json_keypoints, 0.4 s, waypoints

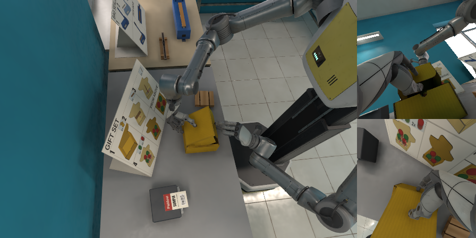R 583 43 900, -69 44 -58, 62 -6 -78, 42, tips 12 11 134, 16 91 135, 7 47 80, -11 43 71. L 445 51 915, 85 -44 -31, -34 1 -94, 14, tips 15 -30 134, 16 -74 135, 7 -47 78, -11 -44 71. Base. Camera 708 416 1734, -10 -45 -89, -99 12 5
{"right": {"points": [665.4, -9.7, 969.7, 563.9, 45.1, 924.3, 602.5, 41.3, 875.9], "thumb": [12.0, 10.8, 134.3], "index": [15.9, 91.0, 134.9], "middle": [7.1, 47.1, 80.3], "ring": [-10.6, 43.0, 71.0]}, "left": {"points": [343.8, 103.5, 951.8, 439.6, 51.4, 898.9, 451.2, 51.1, 931.3], "thumb": [15.2, -30.2, 134.1], "index": [15.7, -74.4, 134.8], "middle": [7.2, -47.1, 78.2], "ring": [-10.8, -43.7, 71.0]}, "base": [0.0, 0.0, 0.000]}

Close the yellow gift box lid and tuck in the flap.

{"right": {"points": [664.7, -9.2, 968.7, 563.4, 45.5, 923.1, 601.4, 41.7, 875.2], "thumb": [12.0, 10.8, 133.3], "index": [16.9, 90.1, 134.9], "middle": [7.1, 47.1, 80.4], "ring": [-10.6, 43.0, 71.1]}, "left": {"points": [344.9, 103.5, 951.5, 440.9, 51.5, 899.2, 452.1, 51.2, 930.5], "thumb": [15.0, -30.3, 134.1], "index": [15.7, -71.6, 135.7], "middle": [7.1, -47.2, 79.4], "ring": [-10.8, -43.7, 71.1]}, "base": [0.1, -0.2, -0.001]}
